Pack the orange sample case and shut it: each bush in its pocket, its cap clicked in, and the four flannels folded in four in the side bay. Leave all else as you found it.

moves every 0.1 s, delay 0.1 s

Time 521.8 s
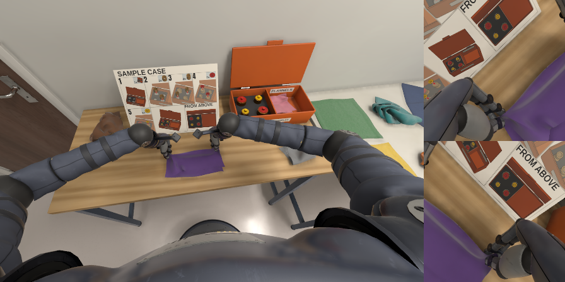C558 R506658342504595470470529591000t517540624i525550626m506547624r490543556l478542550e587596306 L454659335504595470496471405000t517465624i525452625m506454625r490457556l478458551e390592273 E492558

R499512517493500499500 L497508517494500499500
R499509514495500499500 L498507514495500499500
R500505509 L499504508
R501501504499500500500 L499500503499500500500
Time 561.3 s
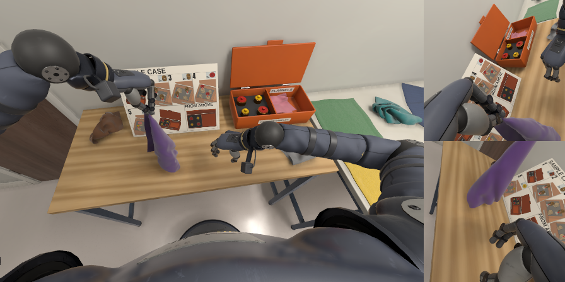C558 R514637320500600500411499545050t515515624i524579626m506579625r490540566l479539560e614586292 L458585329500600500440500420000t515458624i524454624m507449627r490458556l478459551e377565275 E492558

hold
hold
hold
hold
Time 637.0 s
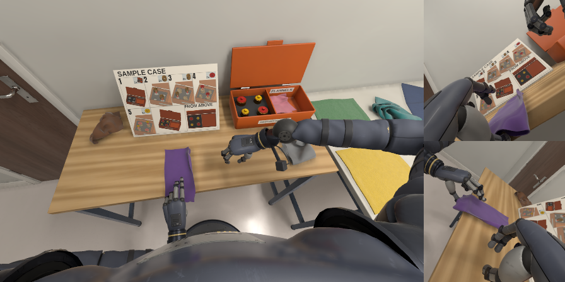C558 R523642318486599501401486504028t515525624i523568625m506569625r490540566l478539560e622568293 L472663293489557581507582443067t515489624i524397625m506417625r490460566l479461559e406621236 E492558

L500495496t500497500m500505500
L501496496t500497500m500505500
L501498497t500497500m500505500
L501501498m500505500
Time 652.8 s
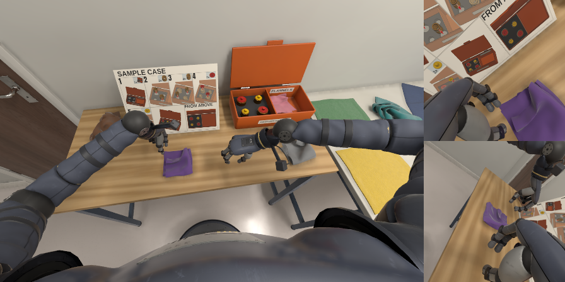C558 R523642318486599501401486504028t515525624i523568625m506569625r490540566l478539560e622568293 L450646333502597475505475403028t515475624i523432625m506432625r490460566l478461560e391601263 E492558

L484495485512504501500
L487496488509504500500
L493497493505502500500
hold
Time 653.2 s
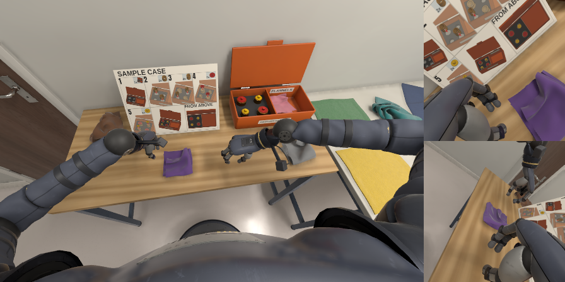C558 R523642318486599501401486504028t515525624i523568625m506569625r490540566l478539560e622568293 L443644328500600491500491400028t515475624i523432625m506432625r490460566l478461560e383598253 E492558

L500500500500500500500
L500501501
hold
L501501500t500503500i500497500m500497500
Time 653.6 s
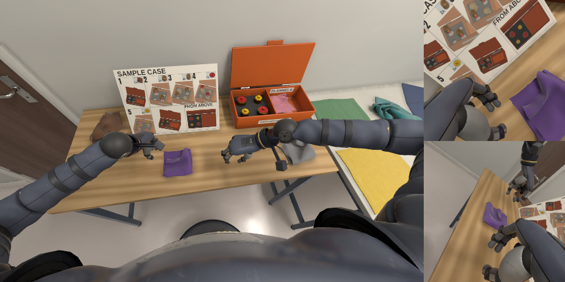C558 R523642318486599501401486504028t515525624i523568625m506569625r490540566l478539560e622568293 L443644327500600491500491400028t515475624i523432625m506432625r490460566l478461560e383598253 E492558

L505504499501498500500
L510508500502497500500
L516512500503495500500
L519515500504494500500
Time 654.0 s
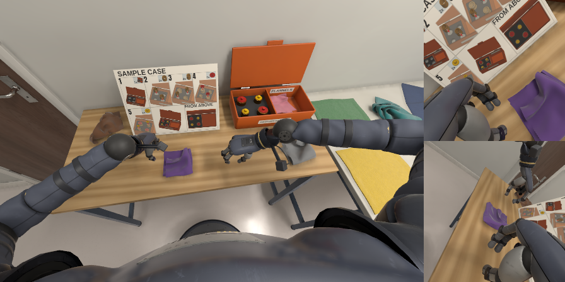C558 R523642318486599501401486504028t515525624i523568625m506569625r490540566l478539560e622568293 L446646328500600493503493400034t515478624i523429625m506429625r490460566l478461560e386602253 E492558

L520517500504493500500
L519518500504494501500e518517502
L515521500503496501500e515513501
L509522501502497500500
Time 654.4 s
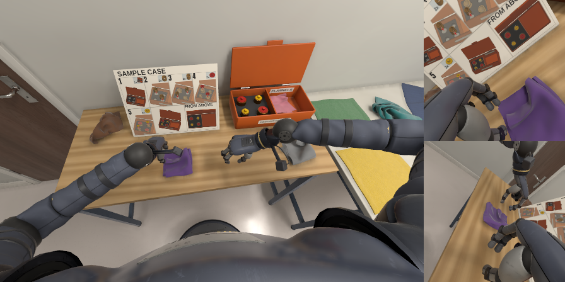C558 R523642318486599501401486504028t515525624i523568625m506569625r490540566l478539560e622568293 L454653328500600499512499401034t515478624i523429625m506429625r490460566l478461560e394609254 E492558

L504520500
L502516499
L501509500
hold
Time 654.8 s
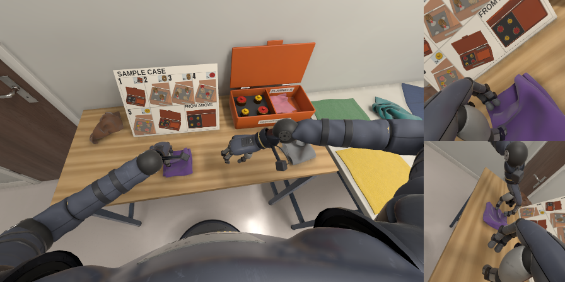C558 R523642318486599501401486504028t515525624i523568625m506569625r490540566l478539560e622568293 L456661328500600500514500401034t515478624i523429625m506429625r490460566l478461560e396611252 E492558

hold
hold
L499501500t500495500i500504500m500505500
L499502500
L500502500t500495500i500504500m500505500
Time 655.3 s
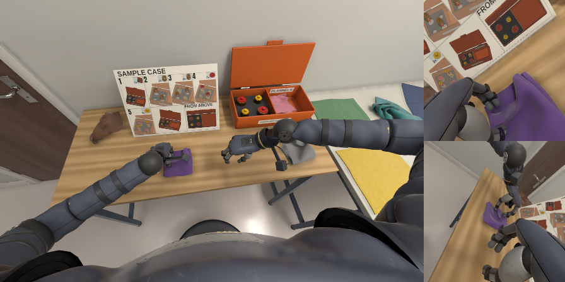C558 R523642318486599501401486504028t515525624i523568625m506569625r490540566l478539560e622568293 L456662328500600500514500401030t515476624i523431625m506431626r490460566l478461560e396611252 E492558

Lt500496500i500504500m500506500
L500501500t500496500i500504500m500505500
Li500504500m500506500
Lt500496500i500504500m500506500
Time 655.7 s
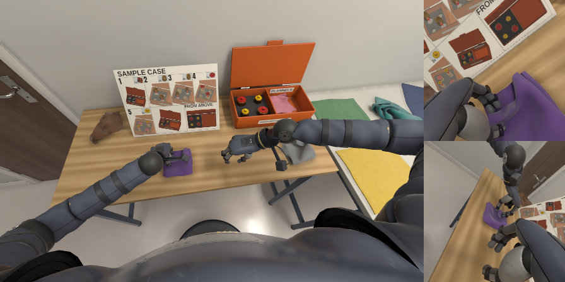C558 R523642318486599501401486504028t515525624i523568625m506569625r490540566l478539560e622568293 L456662328500600500514500401019t515470624i523436625m506438626r490460566l478461560e396611252 E492558

Lt500496500i500504500m500506500
Li500504500m500506499
Lt499496500i500504500m500506499
Lt499496500i500504500m500505500
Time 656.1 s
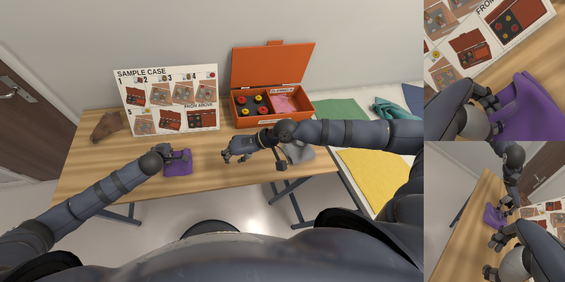C558 R523642318486599501401486504028t515525624i523568625m506569625r490540566l478539560e622568293 L456662328500600500514500401009t516466624i523440625m506445625r490460566l478461560e396611252 E492558

Lt500496500i500505500m500504500
Lt500495500i500505500m500505500
Lt500495500i500505500m500505500
Lt500494500i500506500
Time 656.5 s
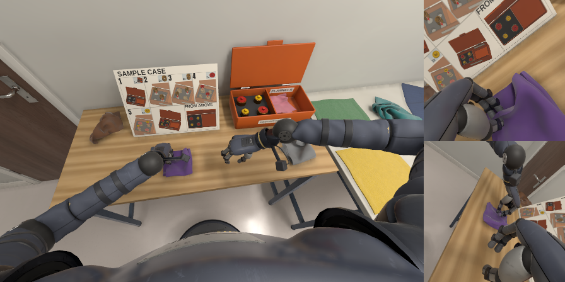C558 R523642318486599501401486504028t515525624i523568625m506569625r490540566l478539560e622568293 L456662328500600500514500401001t515464625i524445626m506449626r490460566l478461560e396611252 E492558

Lt500492499i500506499
Lt501496498i500507498
Lt502482494i498508497m499510495r500500499l501500499
Lt503469487i496512495m498516491r500500497l501500497
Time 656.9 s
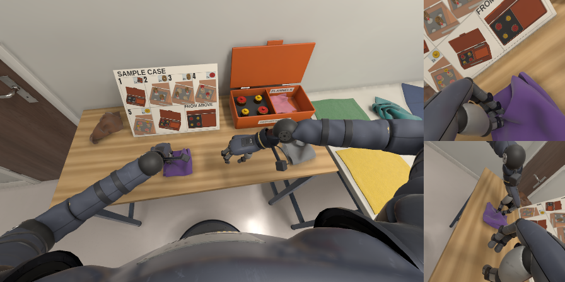C558 R523642318486599501401486504028t515525624i523568625m506569625r490540566l478539560e622568293 L456662328500600500514500401000t515464626i525450625m507450627r490460566l478461560e396611252 E492558

Lt505459480i494516492m497520487
Lr500500497
Lr500500497l500500498
Ll500500498
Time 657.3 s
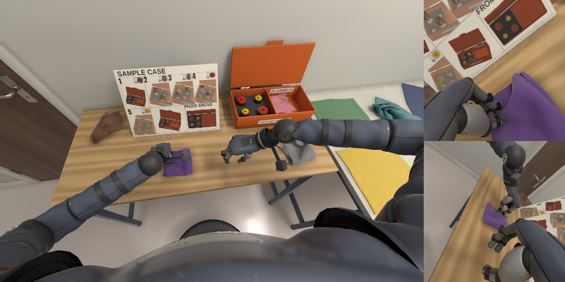C558 R523642318486599501401486504028t515525624i523568625m506569625r490540566l478539560e622568293 L456662328500600500514500401000t514461625i524452625m506450627r490460562l479461556e396611252 E492558

L500496498504500501500r500500497l500500498
L501490497508500501500r500500497l501499498
L501487496511500502500l501499498
L500485496513500502500r500499497l500499498
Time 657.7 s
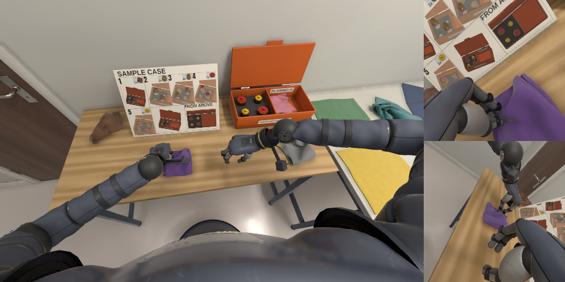C558 R523642318486599501401486504028t515525624i523568625m506569625r490540566l478539560e622568293 L456659328498600510514510401000t514461625i524452625m506450627r490460559l479460554e395612249 E492558

L500486496513500502500l500500498
L500487497511500501500l500499498
L501492498507500501500r499499499l500499499
hold
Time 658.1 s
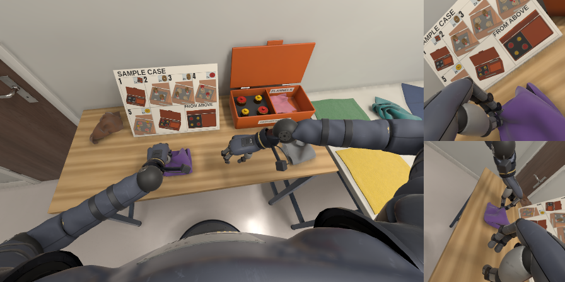C558 R523642318486599501401486504028t515525624i523568625m506569625r490540566l478539560e622568293 L456654327496597525513525404000t514461625i524452625m506450627r490459557l479459551e394612244 E492558

L500500500501500500500r500499499
Lr500498499
hold
hold
L500500500504500501500
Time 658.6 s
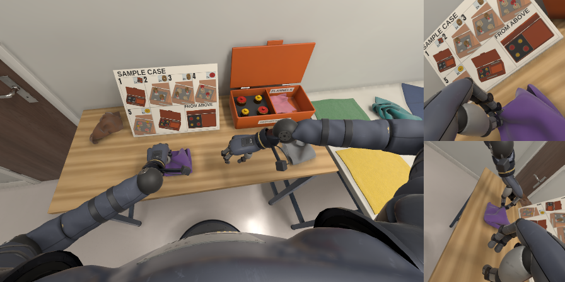C558 R523642318486599501401486504028t515525624i523568625m506569625r490540566l478539560e622568293 L456654327497597526513526404000t514461625i524452625m506450627r490457556l478458551e394612244 E492558

L500501500509500501500e499501493
L500502499513500502500
L500502499515500502500
L500501500515500502500
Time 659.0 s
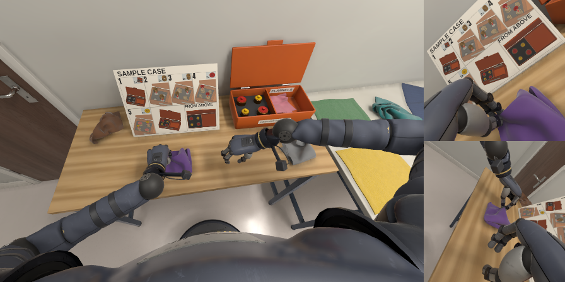C558 R523642318486599501401486504028t515525624i523568625m506569625r490540566l478539560e622568293 L456654327494592539512540409000t514461625i524452625m506450627r490457556l478458551e395613240 E492558

L500502500515500502500
L500504500514500502500
L500507500512500501500
L500510501508500501500
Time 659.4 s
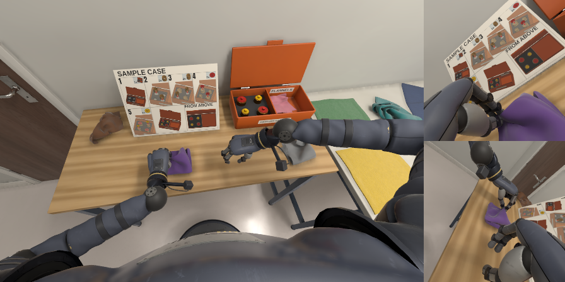C558 R523642318486599501401486504028t515525624i523568625m506569625r490540566l478539560e622568293 L456655328492582557511558419000t514461625i524452625m506450627r490457556l478458551e397615235 E492558

L501512501
L500512502
L499512502
L499509501
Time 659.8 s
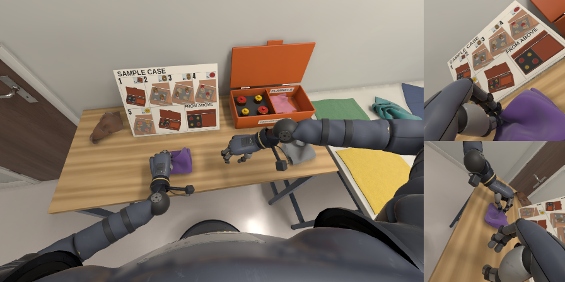C558 R523642318486599501401486504028t515525624i523568625m506569625r490540566l478539560e622568293 L456660329491579561511562422000t514461625i524452625m506450627r490457556l478458551e399617234 E492558

L500504501
Le498499504
hold
hold
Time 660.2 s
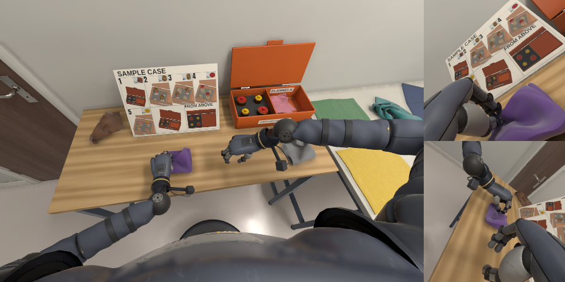C558 R523642318486599501401486504028t515525624i523568625m506569625r490540566l478539560e622568293 L456661329491579561511562422000t514461625i524452625m506450627r490457556l478458551e399617235 E492558

hold
L500499500t505467484i496511495m498516490r500500501
L500498501t503486493i499497499m499501495r500500503l501502502
Lt501507499i500482502m500486499r500502507l501503505
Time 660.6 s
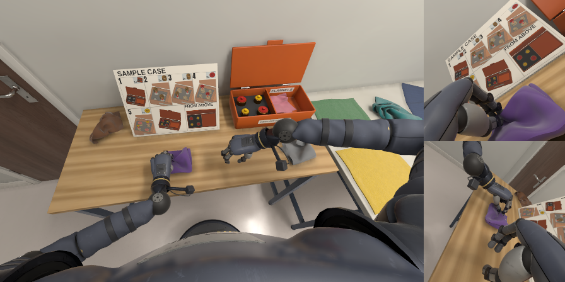C558 R523642318486599501401486504028t515525624i523568625m506569625r490540566l478539560e622568293 L456661330491579561511562422000t514461625i525451625m506449626r490457557l478459552e399617235 E492558

L500498501t501514499i500482501m500482499r500502508l500502505
L500498501t500518501i500482500m500482501r500502506
L499498502t500511500i499492499m500491500r500501503l500501502
L499498502t500503500i499497499m500498500r500500502l500500502
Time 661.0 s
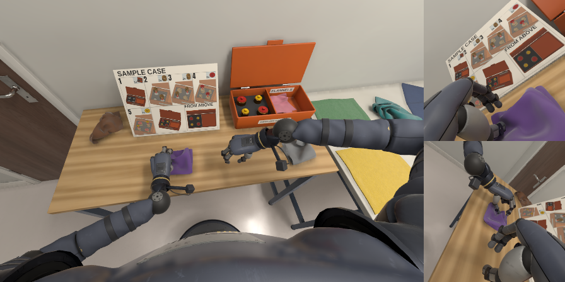C558 R523642318486599501401486504028t515525624i523568625m506569625r490540566l478539560e622568293 L456660330491579561511562422030t515475624i525431625m506430625r490460565l478461557e399616236 E492558

Li499501500r500500501
L500498501l501500502
L500498501m500501500l501500502
hold
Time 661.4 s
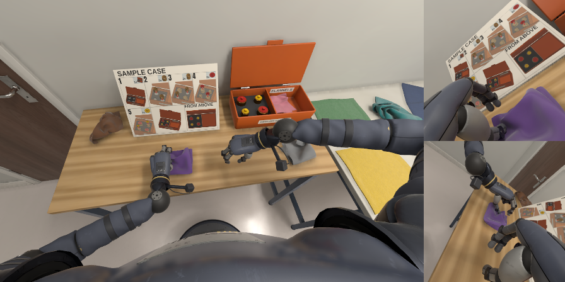C558 R523642318486599501401486504028t515525624i523568625m506569625r490540566l478539560e622568293 L456659331491579561511562422029t515475624i524432625m506431625r490460566l479461559e399616236 E492558

hold
hold
L499494499497500499500
L498488497493500499500
L497482495490500499500
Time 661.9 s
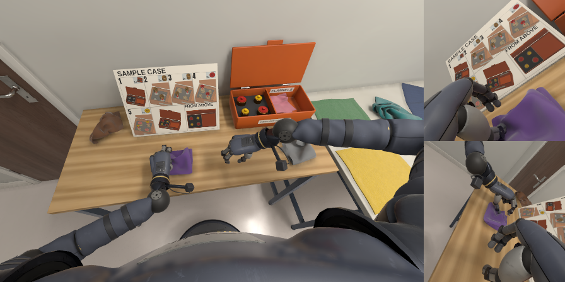C558 R523642318486599501401486504028t515525624i523568625m506569625r490540566l478539560e622568293 L456658330492581559511559420028t515475624i524432625m506432625r490460566l479461560e397615236 E492558

L495480494487501499500
L492482495486502498500
L489486497485503498500
L487489499485503499500
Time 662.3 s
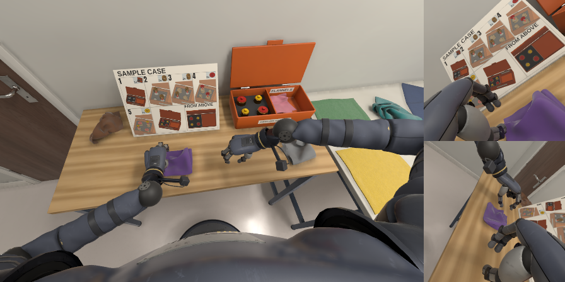C558 R523642318486599501401486504028t515525624i523568625m506569625r490540566l478539560e622568293 L453651328495590543511543410028t515475624i524432625m506432625r490460566l479461560e390610239 E492558

L486491500485504500500
L486491500485504499500
L486491500485504499500e482476514
L486492500485504499500
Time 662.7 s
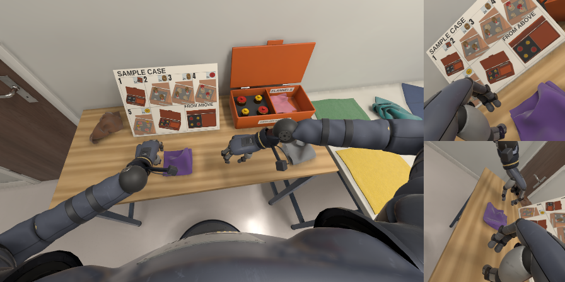C558 R523642318486599501401486504028t515525624i523568625m506569625r490540566l478539560e622568293 L447647327498597522506522403028t515475624i524432625m506432625r490460566l479461560e383601244 E492558

L486493500486504499500
L488494500488503499500
L490494500490503499500
L495496500494502499500
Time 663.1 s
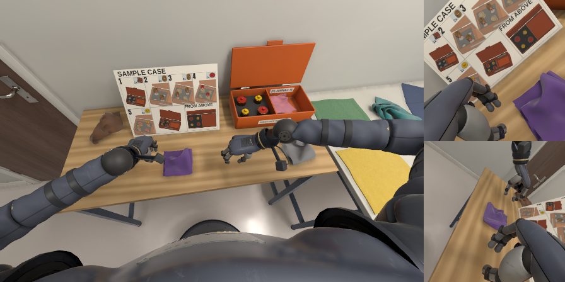C558 R523643318486599501401486504028t515525624i523568625m506569625r490540566l478539560e622568293 L442644326499600504501504400028t515475624i524432625m506432625r490460566l479461560e379594248 E492558

hold
hold
R493502501t500495500i500505500m500505500 L497500499
R485504503500499500500t500487500i500514500m500513500 L493499499
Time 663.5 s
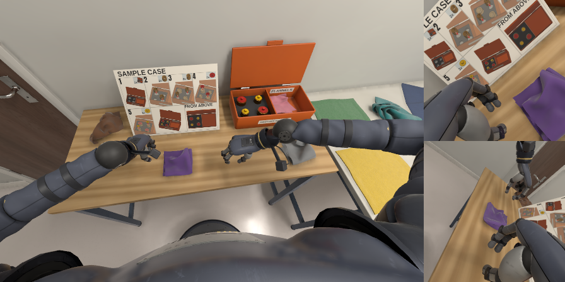C558 R523643318486599501401486504029t515525624i523568625m506569625r490540566l478539560e621569294 L441644326500600500499500400028t515475624i524432625m506432625r490460566l479461560e378593248 E492558

R478505505500498501500t500487500e484506518 L490499498
R474506506500498501500 L489499498500501500500
R472506506500498501500 L488499497
R472506506500498501500 L488498497
